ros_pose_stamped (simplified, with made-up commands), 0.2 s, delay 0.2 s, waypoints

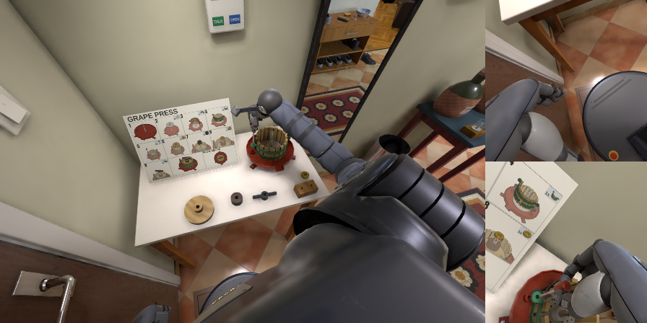R 519 -464 200, 0 0 -100, 91 -41 0, 3, tips 16 34 124, 17 59 125, 7 45 62, -10 43 56, -22 42 51. L 180 129 60, -48 -8 -87, -87 13 47, 96, tips 15 12 123, 21 -106 124, 4 -106 125, -13 -107 122, -28 -104 102. Base. Head -39 53. Camera 89 -76 742, 48 -36 -80, -63 -78 -2
right_pose: {position: {x: 0.5188, y: -0.4636, z: 0.2000}, orientation: {x: 0.839, y: 0.544, z: -0.001, w: 0.002}}
right_gripper: {position: 0.0029}
right_thumb: {thumb_x: 0.0159, thumb_y: 0.0341, thumb_z: 0.1238}
right_index: {index_x: 0.0167, index_y: 0.0588, index_z: 0.1252}
right_middle: {middle_x: 0.0068, middle_y: 0.0452, middle_z: 0.0625}
right_ring: {ring_x: -0.0105, ring_y: 0.0427, ring_z: 0.0557}
right_little: {little_x: -0.0221, little_y: 0.0419, little_z: 0.0505}
left_pose: {position: {x: 0.1798, y: 0.1293, z: 0.0598}, orientation: {x: 0.647, y: -0.720, z: -0.134, w: 0.213}}
left_gripper: {position: 0.0960}
left_thumb: {thumb_x: 0.0151, thumb_y: 0.0120, thumb_z: 0.1231}
left_index: {index_x: 0.0211, index_y: -0.1057, index_z: 0.1242}
left_middle: {middle_x: 0.0040, middle_y: -0.1063, middle_z: 0.1253}
left_ring: {ring_x: -0.0125, ring_y: -0.1069, ring_z: 0.1216}
left_little: {little_x: -0.0281, little_y: -0.1044, little_z: 0.1022}
base: {forward: 0.0000, left: 0.0000, turn_left: 0.000}
head: {pan: -0.679, tilt: 0.924}

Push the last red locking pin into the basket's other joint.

right_pose: {position: {x: 0.5186, y: -0.4620, z: 0.1913}, orientation: {x: 0.839, y: 0.544, z: 0.000, w: 0.002}}
right_gripper: {position: 0.0009}
right_thumb: {thumb_x: 0.0168, thumb_y: 0.0489, thumb_z: 0.1189}
right_index: {index_x: 0.0188, index_y: 0.0436, index_z: 0.1194}
right_middle: {middle_x: 0.0068, middle_y: 0.0453, middle_z: 0.0624}
right_ring: {ring_x: -0.0107, ring_y: 0.0429, ring_z: 0.0554}
right_little: {little_x: -0.0217, little_y: 0.0418, little_z: 0.0505}
left_pose: {position: {x: 0.1797, y: 0.1292, z: 0.0595}, orientation: {x: 0.645, y: -0.720, z: -0.134, w: 0.216}}
left_middle: {middle_x: 0.0040, middle_y: -0.1062, middle_z: 0.1253}
base: {forward: -0.0001, left: 0.0000, turn_left: 0.000}
